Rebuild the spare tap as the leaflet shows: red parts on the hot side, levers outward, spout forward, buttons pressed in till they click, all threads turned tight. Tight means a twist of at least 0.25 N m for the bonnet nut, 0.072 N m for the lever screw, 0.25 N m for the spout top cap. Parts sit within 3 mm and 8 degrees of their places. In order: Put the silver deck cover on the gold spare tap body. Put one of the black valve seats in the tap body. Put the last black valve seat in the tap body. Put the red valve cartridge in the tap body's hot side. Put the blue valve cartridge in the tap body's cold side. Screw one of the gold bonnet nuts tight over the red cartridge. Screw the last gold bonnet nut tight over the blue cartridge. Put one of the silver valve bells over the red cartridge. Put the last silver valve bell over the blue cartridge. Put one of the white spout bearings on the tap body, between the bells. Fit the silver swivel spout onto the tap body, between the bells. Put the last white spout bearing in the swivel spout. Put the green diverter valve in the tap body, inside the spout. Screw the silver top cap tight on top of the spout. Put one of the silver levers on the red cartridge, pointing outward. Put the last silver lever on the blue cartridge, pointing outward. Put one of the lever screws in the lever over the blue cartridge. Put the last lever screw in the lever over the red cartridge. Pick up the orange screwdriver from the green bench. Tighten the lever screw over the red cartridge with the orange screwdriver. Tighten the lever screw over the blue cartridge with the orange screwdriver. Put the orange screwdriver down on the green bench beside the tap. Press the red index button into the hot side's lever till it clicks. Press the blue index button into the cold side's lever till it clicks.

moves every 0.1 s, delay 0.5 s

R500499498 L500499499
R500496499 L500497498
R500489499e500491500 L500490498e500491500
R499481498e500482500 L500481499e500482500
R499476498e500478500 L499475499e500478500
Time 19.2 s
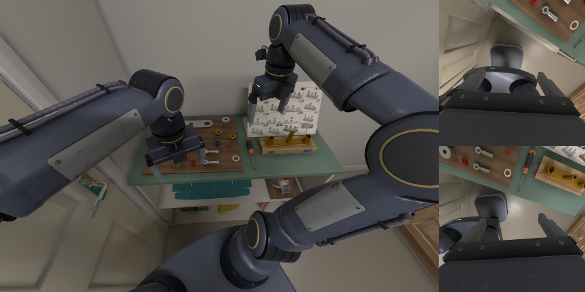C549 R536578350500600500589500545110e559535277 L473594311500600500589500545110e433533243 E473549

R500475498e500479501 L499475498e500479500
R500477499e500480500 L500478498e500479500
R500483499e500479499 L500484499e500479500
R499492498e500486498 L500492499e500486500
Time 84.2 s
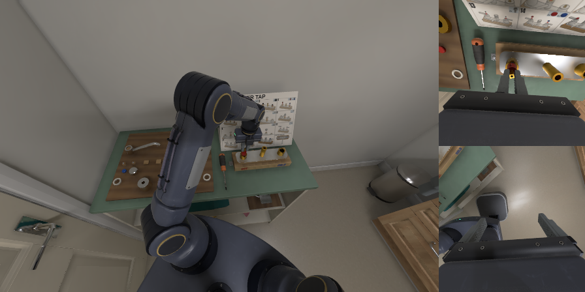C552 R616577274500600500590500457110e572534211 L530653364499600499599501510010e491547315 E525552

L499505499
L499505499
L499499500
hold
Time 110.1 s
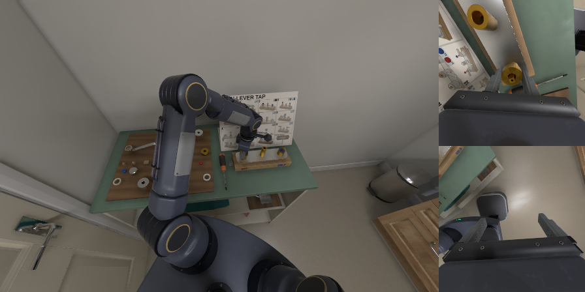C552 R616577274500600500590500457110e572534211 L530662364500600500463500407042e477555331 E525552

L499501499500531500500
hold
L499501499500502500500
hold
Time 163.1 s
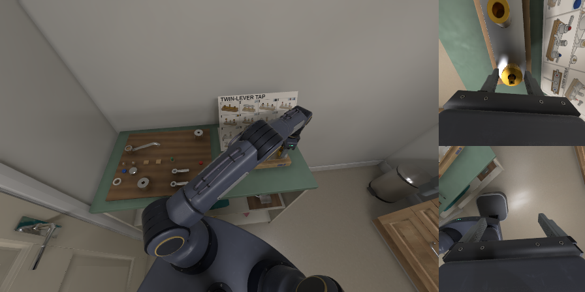C552 R616577274500600500590500457110e572534211 L579663369500600500512500599052e526580317 E525552

L499499499500537500500
L499500499500551500500
L498500499500554500500
L498500499500556500500
L498500499500555500500
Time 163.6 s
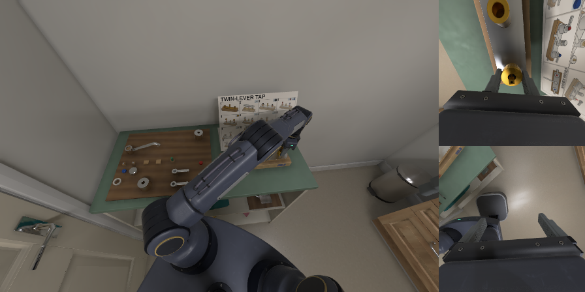C552 R616577274500600500590500457110e572534211 L579663369500600500512500599042e526580317 E525552

L498500499499555500500
L498500499499556500500
L498500499499555500500
L498500499499555500500
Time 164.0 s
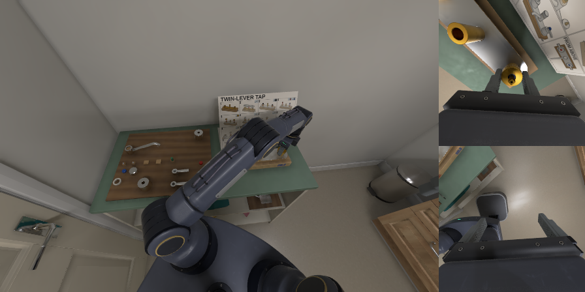C552 R616577274500600500590500457110e572534211 L579663369499600500571500571042e524579319 E525552

L498500499500554500500
L498500499500556500500
L498500499500556500500
L498500499500556500500
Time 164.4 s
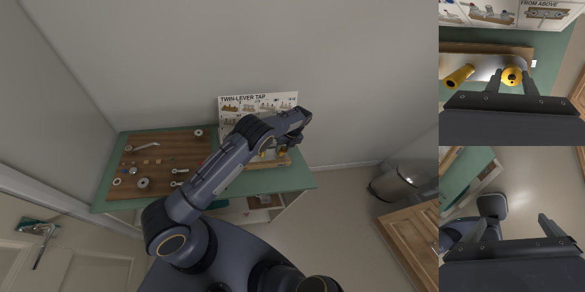C552 R616577274500600500590500457110e572534211 L579663369500600500600500496042e521579322 E525552

L498500499500556500500
L498500499500556500500
L498500499500555500500
L498500499500555500500
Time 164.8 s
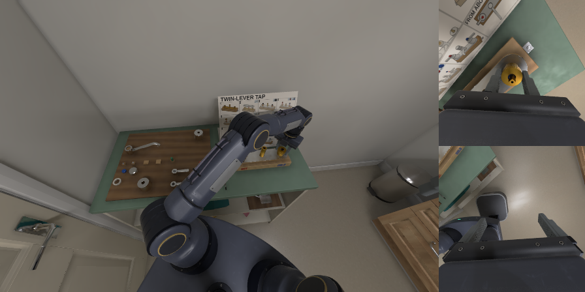C552 R616577274500600500590500457110e572534211 L579663369500600500573500431042e518579325 E525552

L498500499500555500500
L498500499500555500500
L498500500500555500500
L498500500500556500500
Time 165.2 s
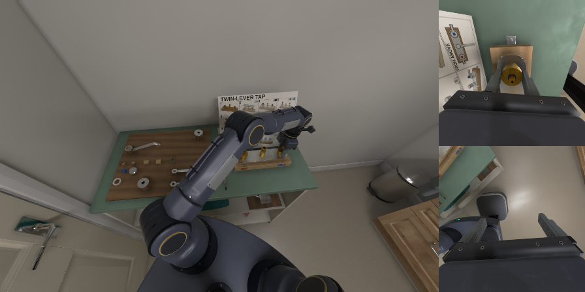C552 R616577274500600500590500457110e572534211 L579663369500600500488500401042e516580328 E525552

L498500500500545500500
L498499500500533500500
L498499499500519500500
hold
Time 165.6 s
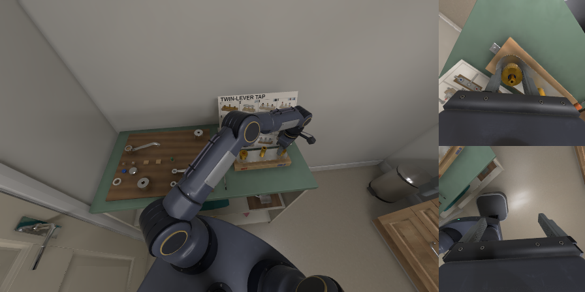C552 R616577274500600500590500457110e572534211 L579663369500600500419500441042e514582331 E525552

L498500499500502500500
hold
hold
L498500499500505500500
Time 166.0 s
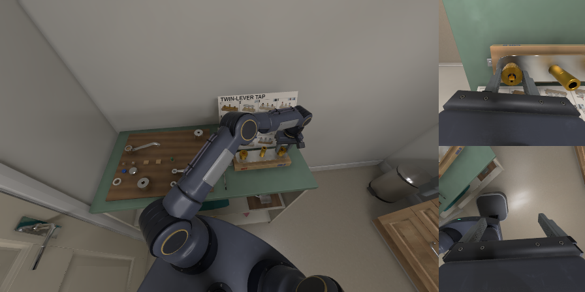C552 R616577274500600500590500457110e571534211 L579663369500600500400500503042e512583333 E525552

L498500499500512500500
L498500500500517500500
L498500501500520500500
L498500499500521500500
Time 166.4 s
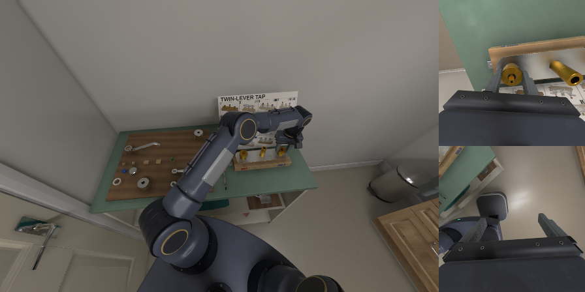C552 R616577274500600500590500457110e571534211 L579663369500600500400500510041e512583333 E525552

L498499499500521500500
L498499499500517500500
hold
hold
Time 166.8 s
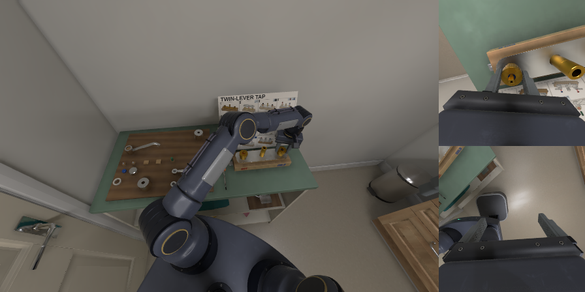C552 R616577274500600500590500457110e571534211 L579663369500600500403500526041e512583334 E525552

L498499500500501500512
hold
hold
L499499499
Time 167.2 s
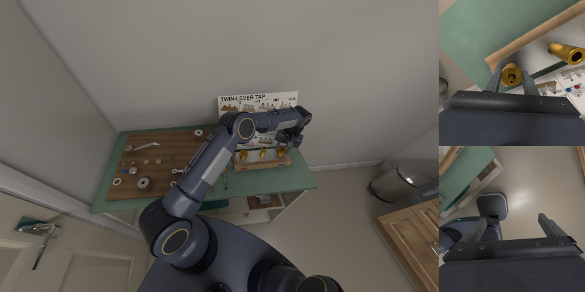C552 R616577274500600500590500457110e571534211 L579663369500600500412500548042e511584334 E525552

hold
L499494499
L499487499
L498477499500498500500
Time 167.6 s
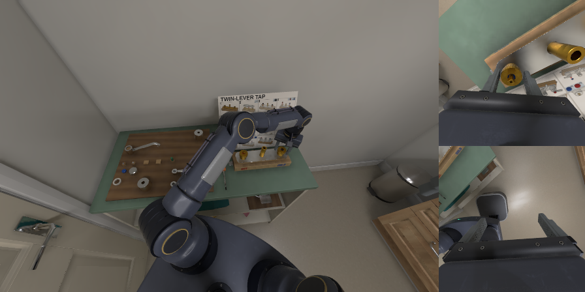C552 R616577274500600500590500457110e572534211 L579663369500600500413500549049e511584334 E525552

L495470498500495500500
L483471493500489500500
L468479487500483500518
L455487484500478500500e462456494
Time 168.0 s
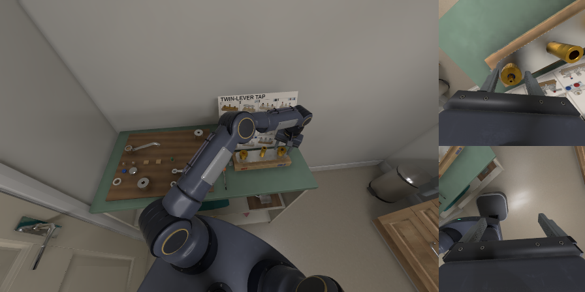C552 R616577274500600500590500457110e572534211 L579661369500600500413500549054e511584334 E525552

L450494481500474500500
L448499480500471500500
L448502480500469500500
L449503481499468500500
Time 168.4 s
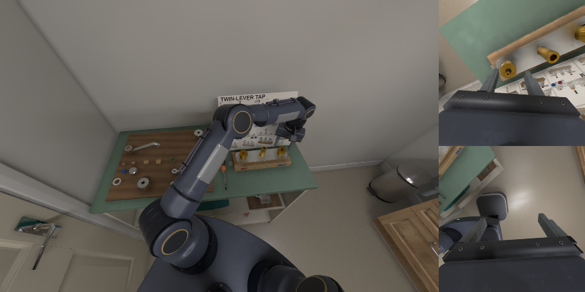C552 R616577274500600500590500457110e571534211 L574651367500600500408500539054e508576333 E525552

L451503481499468500500
L453503481500469500500
L455502482500469500500
L456502482499468501500
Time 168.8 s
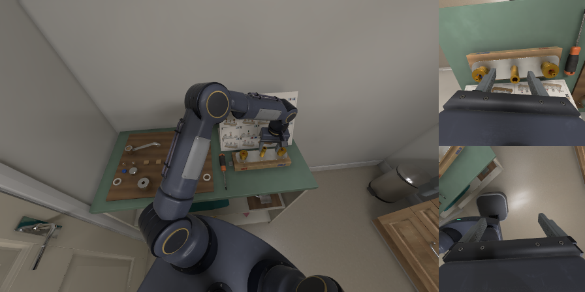C552 R616577274500600500590500457110e572534211 L554649360500600501400500500071e491558329 E525552

L457503483499468501500
L459503484500469500500
L458503484500468500500
L457503484500468500500
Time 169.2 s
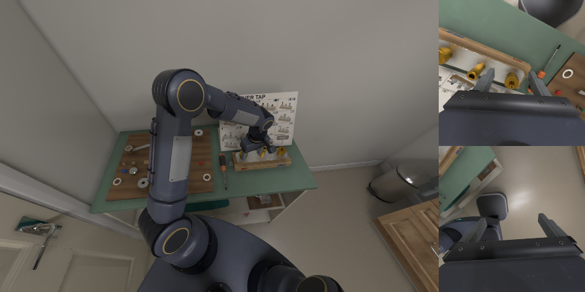C552 R616577274500600500590500457110e572534211 L533650352501600501411501454072e478547322 E525552

L459502485500469500500
L459502486500469501500
L458503487499468501500
L459503489499468500500
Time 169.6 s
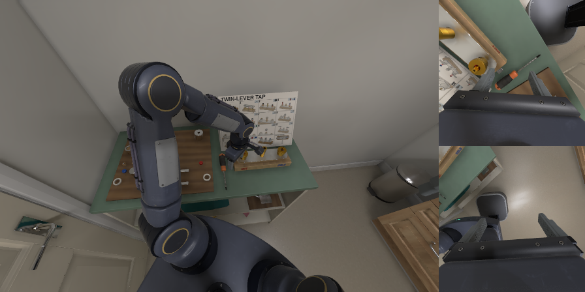C552 R616577274500600500590500457110e572534211 L518652346500600500437501422072e468541314 E525552

L458503490500469500500
L457502490500469500500
L456502491500468500500
L455503492500468501500
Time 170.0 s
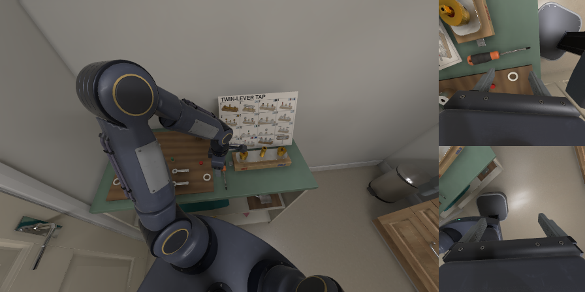C552 R616577274500600500590500457110e572534211 L497653339500600501487501401072e458536306 E525552

L454503493500468501500
L454503494500468500500
L453503496500469500500
L452503496500470501500
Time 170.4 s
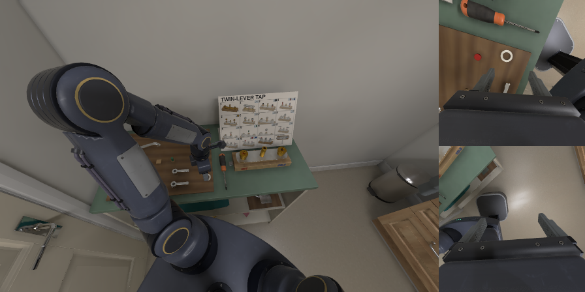C552 R616577274500600500590500457110e572534211 L479654335501600500534500406072e449535298 E525552

L451503496500469501500
L448504497500469501500
L446504497500469500500
L446504497500471500500
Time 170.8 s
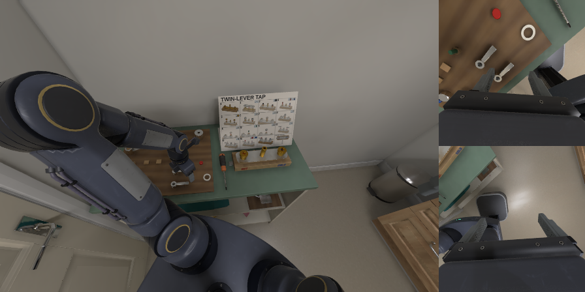C552 R616577274500600500590500457110e572534212 L460656333501600500574500433072e440534291 E525552

L445505497500472501500
L450507497500476501500
L457510497500481501500
L469512498500486500500
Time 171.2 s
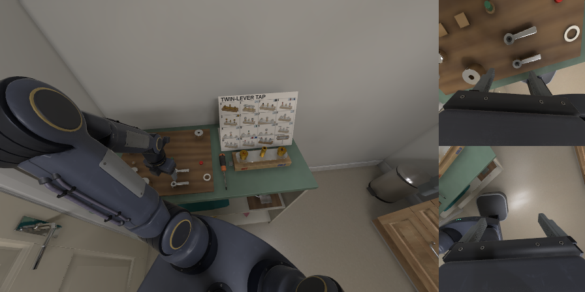C552 R616577274500600500590500457110e572534212 L438658331500600501596500473072e437535287 E525552

L485513499500493500500
L495511499500497501500
L499507499
hold
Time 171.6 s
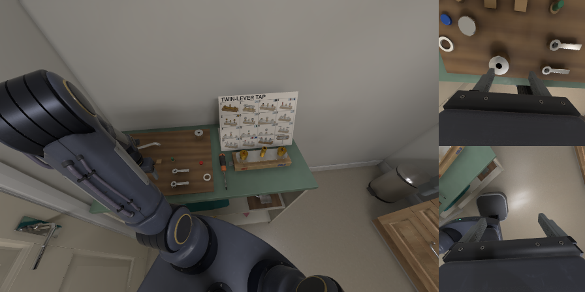C552 R616577274500600500590500457110e572534212 L416660330500600500599500512072e438536293 E525552

hold
hold
hold
hold
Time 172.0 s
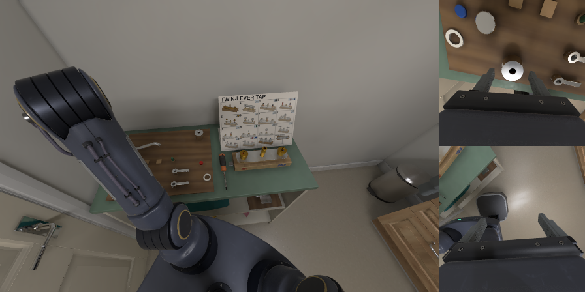C552 R616577274500600500590500457110e573534211 L410666330500600500597500523072e439539303 E525552

L501500499
hold
L501500499
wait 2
L500505499
L500511499
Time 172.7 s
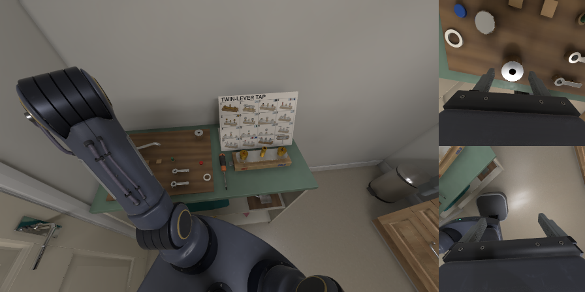C552 R616577274500600500590500457110e572534211 L410666330500600500597500522072e438539303 E525552

L501516499500500499500
L500517499
L500515499
L500512499
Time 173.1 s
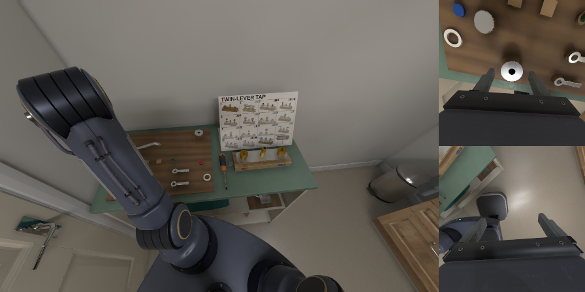C552 R616577274500600500590500457110e572534211 L410666330500600500597500522072e439539304 E525552

L500506499
L500502499
hold
L500499499500500500460
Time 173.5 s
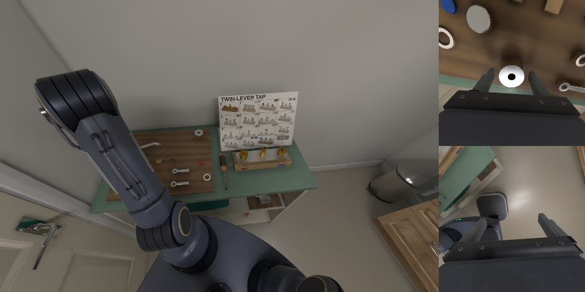C552 R616577274500600500590500457110e573534211 L410673329500600500597500522072e437543310 E525552

L500499499500500500460
L500499499500500500460
hold
L500499500500500500460
L500500500500500500490
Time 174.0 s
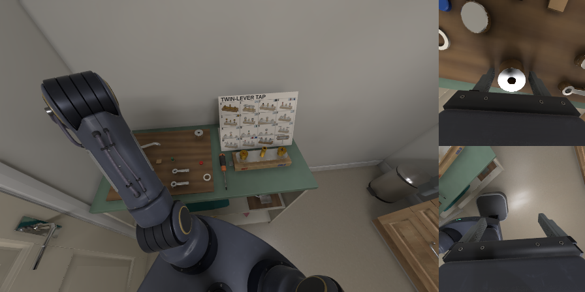C552 R616577274500600500590500457110e573534211 L410676329500600500597500522072e435545313 E525552

L500500499500500500490
L500500499500500500490e503501502
hold
hold
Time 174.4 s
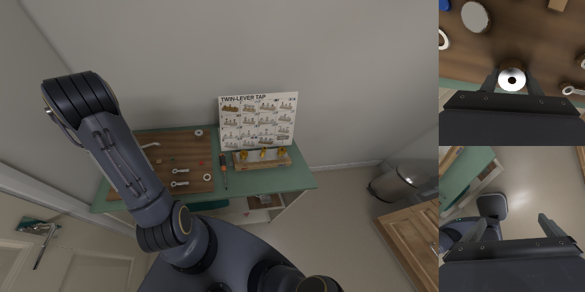C552 R616577274500600500590500457110e573534211 L411676329501600500597500522055e435545312 E525552

hold
hold
hold
L503494500
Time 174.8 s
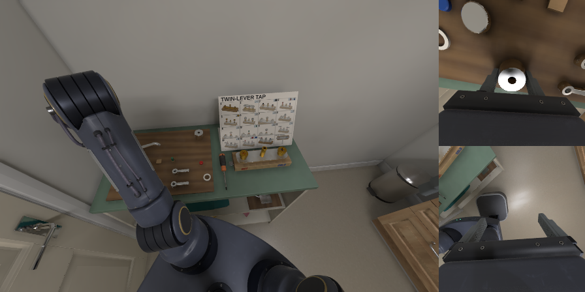C552 R616577274500600500590500457110e573534211 L410675329501600500597499522055e436545313 E525552

L508487502500502500500
L523483506500504500500
L538483510500506500500
L548484513500508500500
L552486514500510500500
L552488515500510500500
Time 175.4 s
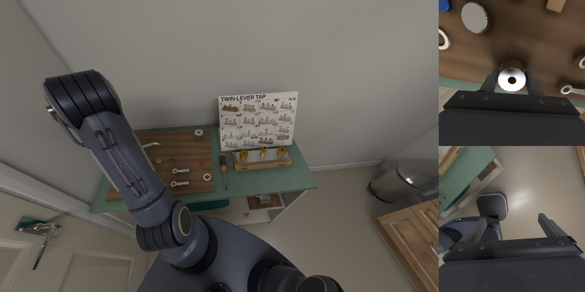C552 R616577274500600500590500457110e573534211 L411675329501600500597499522055e437544312 E525552

L553488515500511500500
L554488515500512500500e522495496
L554488515501512499500e523496498
L554488515501513499500e522497499
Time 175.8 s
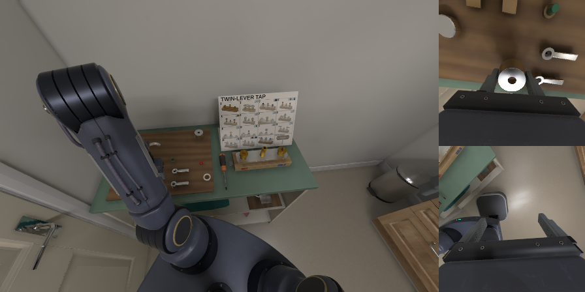C552 R616577274500600500590500457110e572534211 L428667335500600500599500512055e444538306 E525552

L553488515500513499500e522499500
L552488515500513499500e522501502
L553488515500513499500e523502503
L553488514500513500500e524503504
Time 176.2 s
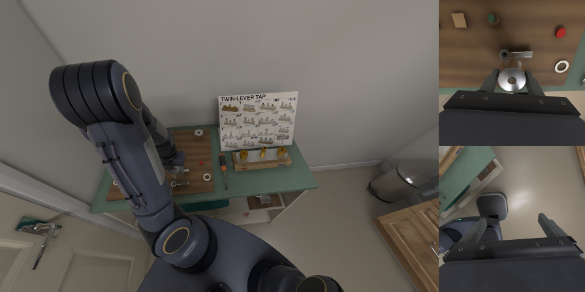C552 R616577274500600500590500457110e572534211 L451662341499600500600501495055e453536303 E525552

L553489514500512500500
L553488515500512499500
L552488515500512499500
L552488515500511499500
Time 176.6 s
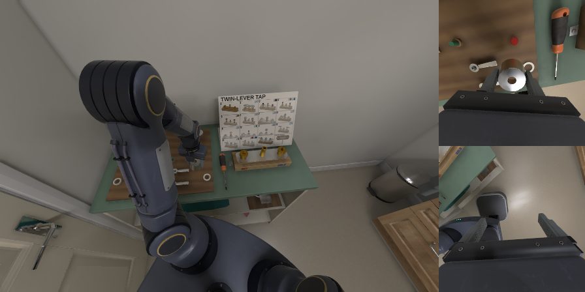C552 R616577274500600500590500457110e572534211 L474657348500600500597500476055e463535303 E525552

L552489514500510500500
L551491514501509500500
L548494514501508499500
L538498511500506499500
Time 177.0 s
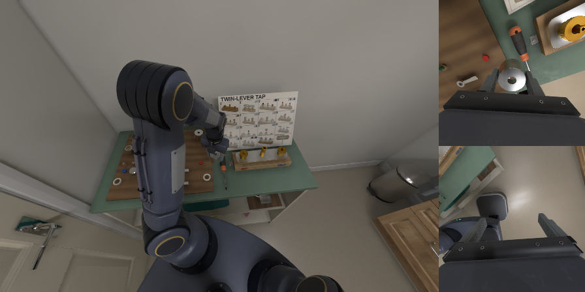C552 R616577274500600500590500457110e572534211 L497652355500600500591500458055e474537305 E525552

L527504508500504499500
L514511504500503499500
L503515501
L499511500
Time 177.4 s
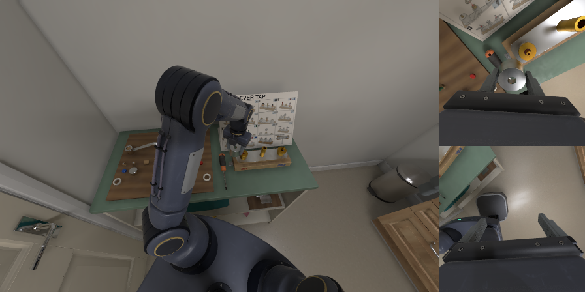C552 R616577274500600500590500457110e572534211 L520648361499600500584501446055e486541308 E525552

L498505499
hold
hold
hold
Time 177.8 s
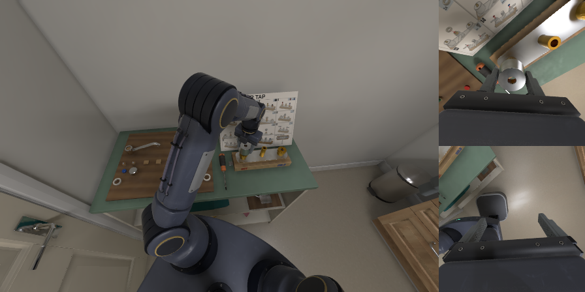C552 R616577274500600500590500457110e572534211 L530651364500600499581500441055e493546312 E525552

hold
hold
L498499500
hold
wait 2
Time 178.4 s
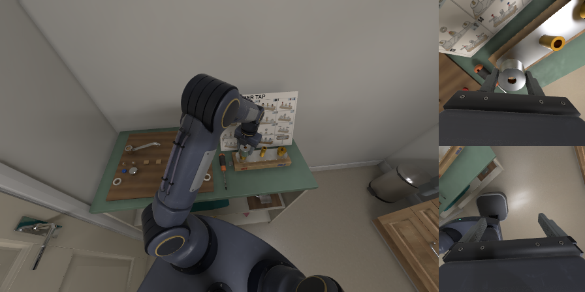C552 R616577274500600500590500457110e572534211 L530654364500600500581500441055e494547313 E525552

L499500499
L499501499
L499502499
L499504499501499501500
L498505499
L499505499500500500500
L499505500
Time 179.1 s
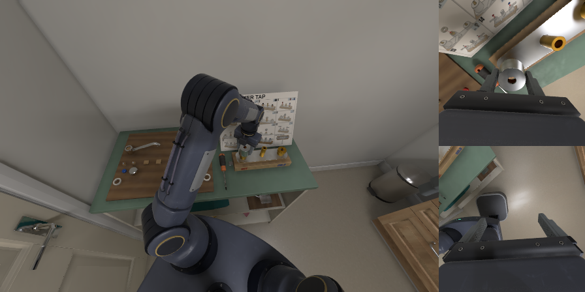C552 R616577274500600500590500457110e572534211 L530654364500600500581500441055e494547313 E525552

L499505500
L499505499
L499505499
L499504499
